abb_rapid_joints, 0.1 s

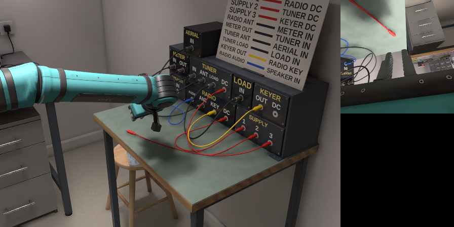R joints 10 5 101 48 79 -103, 716 45 115, 13 72 -68, -99 17 -1, 21. Camera 15 -841 688, 62 64 -45, 72 -70 -1
MoveAbsJ [10.4,4.9,101.2,48.0,79.2,-102.9], vmax, fine, tool0;
g_MoveTo 20.6;

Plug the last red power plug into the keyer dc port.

MoveAbsJ [6.8,9.4,99.2,47.0,82.4,-108.5], vmax, fine, tool0;
